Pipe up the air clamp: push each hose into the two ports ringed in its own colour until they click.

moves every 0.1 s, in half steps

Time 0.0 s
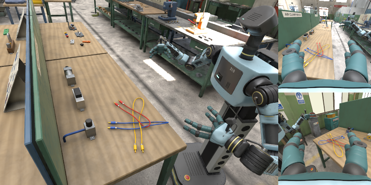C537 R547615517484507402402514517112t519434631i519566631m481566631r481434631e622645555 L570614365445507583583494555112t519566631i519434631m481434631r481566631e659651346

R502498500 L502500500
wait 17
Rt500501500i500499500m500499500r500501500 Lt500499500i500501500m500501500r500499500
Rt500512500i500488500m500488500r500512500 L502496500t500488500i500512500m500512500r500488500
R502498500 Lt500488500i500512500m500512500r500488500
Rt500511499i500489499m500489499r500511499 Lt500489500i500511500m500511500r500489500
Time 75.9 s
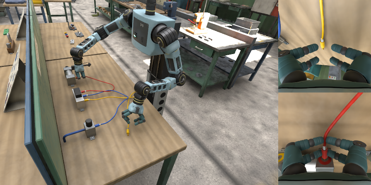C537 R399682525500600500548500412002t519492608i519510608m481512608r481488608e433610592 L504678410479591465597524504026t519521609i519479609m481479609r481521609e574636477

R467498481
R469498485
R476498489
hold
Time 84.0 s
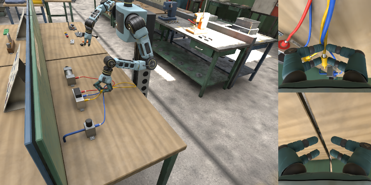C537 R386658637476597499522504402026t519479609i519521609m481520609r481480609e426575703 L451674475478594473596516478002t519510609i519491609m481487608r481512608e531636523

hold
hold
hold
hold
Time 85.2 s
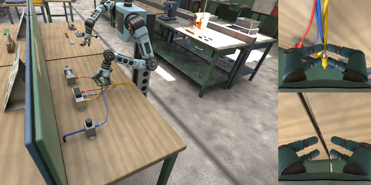C537 R385658638476597499522504402026t519479609i519521609m481520609r481480609e426575703 L448663479476593473587508451002t519510609i519492609m481487608r481512608e532634516

L478456541498542492500
L476460545504542490500
L474464547506540488500
L472468553508540488500
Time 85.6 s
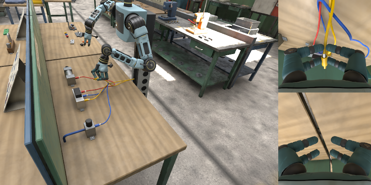C537 R385658638476597499522504402026t519479609i519521609m481520609r481480609e426575703 L443657487476595479573504432002t519510609i519492608m481487608r481512608e528633509

L470472557508540488500
L470476563508540488500e443506474
L469478567506540488500e443500468
L470482565504536492500e451492462
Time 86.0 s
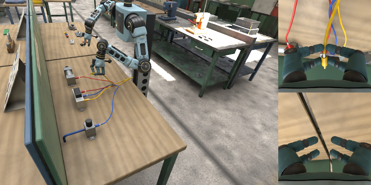C537 R385659638476597499522504402026t519479609i519521609m481520609r481480609e426575703 L438653497479597487557502418002t519510609i519492608m481487608r481512608e520634504

L474486557502530494500e462484455
L483492539502520498500e477486467
hold
L498498508
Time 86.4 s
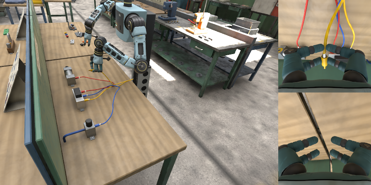C537 R385659638476597499522504402026t519479609i519521609m481520609r481480609e426575703 L435652503479597490547501412002t519510609i519492608m481487608r481512608e515631498

hold
L504498502502500500500
hold
hold
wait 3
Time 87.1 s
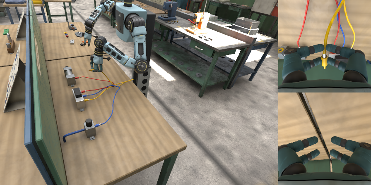C537 R385659638476597499522504402026t519479609i519521609m481520609r481480609e426575703 L435652503479597491547502412002t519510609i519492608m481487608r481512608e515631498

L500500500
hold
hold
hold
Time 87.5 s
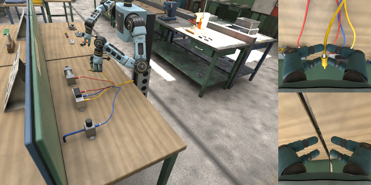C537 R385659638476597499522504402026t519479609i519521609m481520609r481480609e426575703 L435652503479597491547502412002t519510609i519492608m481487608r481512608e515631498

L502498500i500512490
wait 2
L491502522500502500500e487494486
L480506547500502502500e473488475
L465514579502504506500e459492480
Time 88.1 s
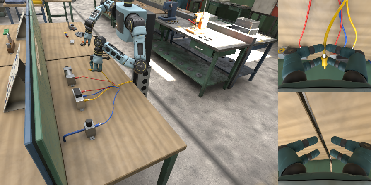C537 R385658638476597499522504402026t519479609i519521609m481520609r481480609e426575703 L434652506479597491546502411002t519510609i519492608m481487608r481512608e513631496

L458520600504506510500
L454526610507508522500
L454530612509508530500
L452536612513508530500
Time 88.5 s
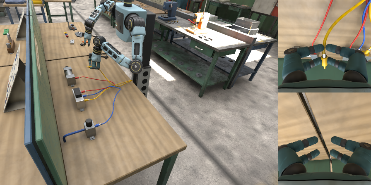C537 R385659638476597499522504402026t519479609i519521609m481520609r481480609e426575703 L426656522470595493543507410002t519510609i519492608m481487608r481512608e508632498

L450544614517506523500
L444550614519506515500
L440556614518506507500
L434560611514504501500
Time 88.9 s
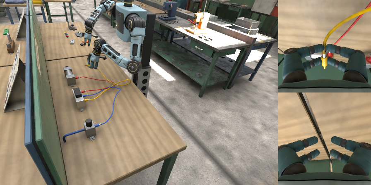C537 R385659638476597499522504402026t519479609i519521609m481520609r481480609e426575703 L417664540461592502539519410002t519510609i519492608m481487608r481512608e503637507

L432564603512504496500e433522577
L433560585505502482500
L436552566501500470500
L442544548494500460500
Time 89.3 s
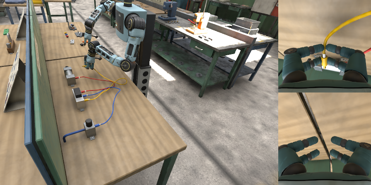C537 R385659638476597499522504402026t519479609i519521609m481520609r481480609e426575703 L406674555469595506539519410002t519510609i519492608m481487608r481512608e490639518

L447536532492500456500r500488491
L451530520490500458500
L454526510491498462500
L458522500493498474500
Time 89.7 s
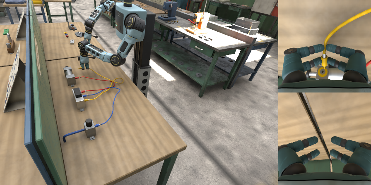C537 R385659638476597499522504402026t519479609i519521609m481520609r481480609e426575703 L398680559492600501542504409002t519510609i519492608m481487608r481512608e472634528

L464516495497498484500
L478510493
hold
hold
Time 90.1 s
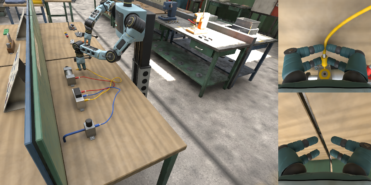C537 R385659638476597499522504402026t519479609i519521609m481520609r481480609e426575703 L393682558500600500543500410002t519510609i519492608m481487608r481512608e465630530

hold
hold
L490498494t500487489i500517485m500517485r500483486
L480496491500500498500t500486487i500518482m500519483r500481483
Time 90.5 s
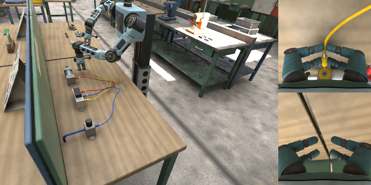C537 R385659638476597499522504402026t519479609i519521609m481520609r481480609e426575703 L392682558499600500543500410002t519510609i519492608m481488608r481512607e465630530

L471496487i500519482
L473496487
L478498489t500486488
L484498489
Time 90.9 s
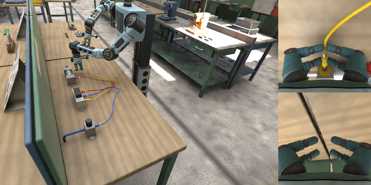C537 R385659638476597499522504402026t519479609i519521609m481520609r481480609e426575703 L387682556501600500543499410001t519509608i519492607m481488608r481512607e460627531

L488500490
L490502492
L490500492
L488500492
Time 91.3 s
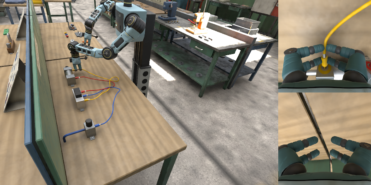C537 R385659638476597499522504402026t519479609i519521609m481520609r481480609e426575703 L385682555500600500543500410001t519510608i519492607m481488608r481512607e459625531

L479498487
L473498483i500518483
L467498479
L467498481
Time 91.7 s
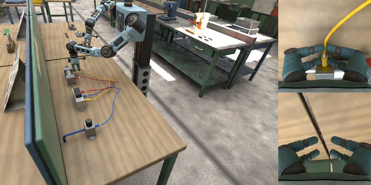C537 R386658638476597499522504402026t519479609i519521609m481520609r481480609e426575703 L383682553500600499543499410001t519510609i519492607m481488608r481512607e456623531

L469498483
hold
hold
L477498487
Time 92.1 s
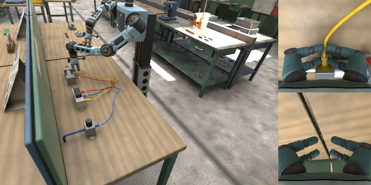C537 R387658639476597499522504402026t519479609i519521609m481520609r481480609e426575703 L382682553500600499543499410001t519510609i519492607m481488608r481512607e454621532

L486498491
L496498494
L502498498
L504498500
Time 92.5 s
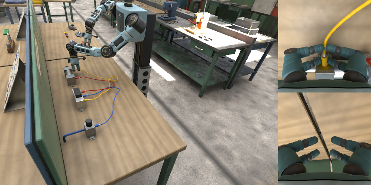C537 R386658638476597499522504402026t519479609i519521609m481520609r481480609e426575703 L382683553499600499543500410001t519510609i519492607m481488608r481512607e456623531

L504498500
L504498500502500498500
hold
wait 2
L502498498t500488489i500516485m500517485r500483485
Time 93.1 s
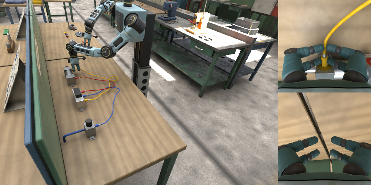C537 R385659638476597499522504402026t519479609i519521609m481520609r481480609e426575703 L383683553500600500543500410001t519510609i519492607m481488608r481512607e456623531

Lt500496495i500506494m500508493r500492493
L500498498t500507500i500493501m500496500r500504500
Lt500511500i500487502m500492501r500508501
Lt500511501i500486503m500491502r500509502
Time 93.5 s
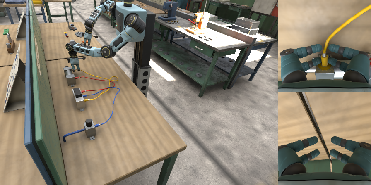C537 R385659638476597499522504402026t519479609i519521609m481520609r481480609e426575703 L382682553500600500543500410017t519518609i519484608m481483608r481517608e456623531

L504494500t500506501i500491502
L506484500t500501500i500497500m500498500r500503501
L508472502500500502500
L518460501502500510500m500501500
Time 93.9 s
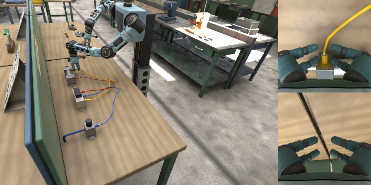C537 R385659638476597499522504402026t519479609i519521609m481520609r481480609e426575703 L383680553500600500543500410026t519521609i519479609m481479609r481521609e456623531

L528454503503500520500t500505501i500495501m500495501r500505501
L540454498505498530500t500508505i500491505m500492505r500508505
L544458496508498540500m500492504r500507504
L548462490508498544500t500504503
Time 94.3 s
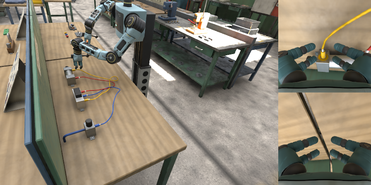C537 R385659638476597499522504402026t519479609i519521609m481520609r481480609e426575703 L388673553483598503543510410040t519528613i519472613m481472613r481528613e466631526

L552464486510498546500i500498501
L565460476508498542500
L579454463505498534500
L594450448499498520500
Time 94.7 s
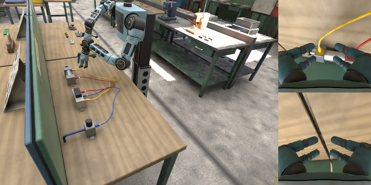C537 R385659638476597499522504402026t519479609i519521609m481520609r481480609e426575703 L397666549461592506540523411042t519529614i519471613m481471613r481529613e484638518

L604450438494496508500
L602460436494496500500
L592470440494496496500
L572480451
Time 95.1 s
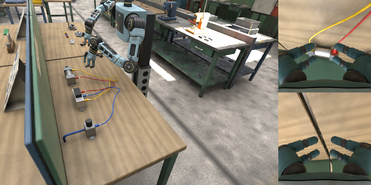C537 R385659638476597499522504402026t519479609i519521609m481520609r481480609e426575703 L412659540460591503541521412042t519529614i519471613m481471613r481529613e498638509

L555488464
L533494479498498498500e528496491
hold
hold
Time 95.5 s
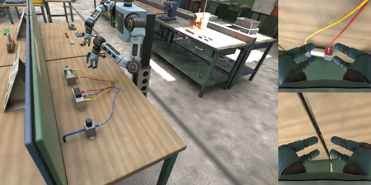C537 R385659638476597499522504402026t519479609i519521609m481520609r481480609e426575703 L418658536460592502542520412042t519529614i519471613m481471613r481529613e504637507

hold
hold
hold
hold
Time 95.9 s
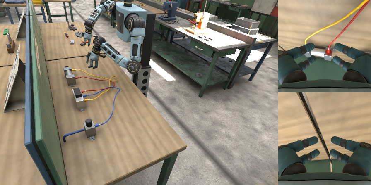C537 R385659638476597499522504402026t519479609i519521609m481520609r481480609e426575703 L418658536461592501543520412042t519529614i519471613m481471613r481529613e504637507

hold
hold
hold
hold
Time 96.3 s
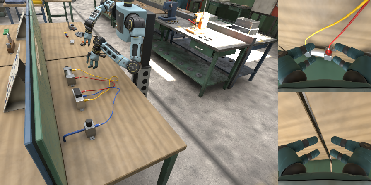C537 R385659638476597499522504402026t519479609i519521609m481520609r481480609e426575703 L418658536461592501543520412042t519529614i519471613m481471613r481529613e504637507

done
